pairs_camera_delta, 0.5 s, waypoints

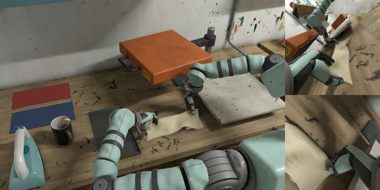R 224 77 1220, 18 98 12, -26 -7 96, 1, tips 14 29 105, 18 42 106, 3 43 106. L 34 137 1115, 22 63 74, -62 68 -39, 50, tips 13 -8 105, 18 -71 106, 3 -71 105. Camera 832, -1 -79 -61

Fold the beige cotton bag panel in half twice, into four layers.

R: position x=+0 y=+0 z=+0 grip=-1 thumb thumb_x=-1 thumb_y=+3 thumb_z=-1 index index_x=+0 index_y=-2 index_z=-1 middle middle_x=+0 middle_y=-1 middle_z=+0 | L: position x=+8 y=+7 z=+7 rotation rx=-8.5 ry=-9.1 rz=+2.8 grip=+1 thumb thumb_x=+0 thumb_y=+0 thumb_z=+0 index index_x=+0 index_y=+0 index_z=+0 middle middle_x=+0 middle_y=+0 middle_z=+0
